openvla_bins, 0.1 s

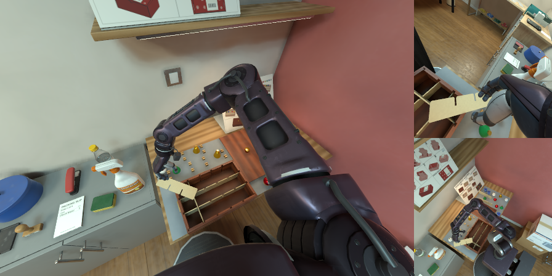R -146 145 558, 36 60 71, -84 54 -3, 30, tips 13 18 105, 19 60 106, 5 60 106, -8 34 55, -18 33 50. Base. Head -20 50. Camera 705, 0 -64 -77

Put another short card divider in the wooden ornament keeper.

127 128 131 133 148 140 79 128 128 128 128 126 128 128 126 128 128 128 128 128 128 128 128 128 128 128 128
